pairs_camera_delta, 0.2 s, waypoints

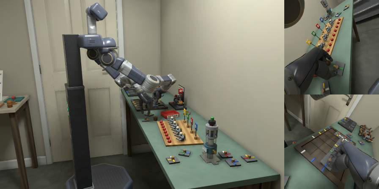R 98 62 1801, -22 96 16, -45 -25 86, 2, tips 16 34 124, 16 58 126, 6 44 64, -10 42 58, -22 41 52. L 23 121 1543, 3 97 25, -73 -15 66, 20, tips 15 -23 124, 15 -71 126, 6 -44 74, -10 -40 66, -22 -40 59. Base. Camera 566, -2 -97 -25

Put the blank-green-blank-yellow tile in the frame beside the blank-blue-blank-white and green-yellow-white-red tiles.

R: position x=+1 y=+6 z=+3 rotation rx=+2.7 ry=-1.7 rz=-3.6 grip=-2 thumb thumb_x=+1 thumb_y=+8 thumb_z=-2 index index_x=+1 index_y=-8 index_z=-2 middle middle_x=+0 middle_y=+0 middle_z=+0 ring ring_x=+0 ring_y=+0 ring_z=+0 little little_x=+0 little_y=+0 little_z=+0 | L: position x=-2 y=+15 z=+6 grip=-8 thumb thumb_x=+0 thumb_y=-5 thumb_z=+0 index index_x=+0 index_y=+6 index_z=+0 middle middle_x=+0 middle_y=+0 middle_z=+0 ring ring_x=+0 ring_y=+0 ring_z=+0 little little_x=+0 little_y=+0 little_z=+0 | base forward=+0 left=+0 turn_left=+0.0
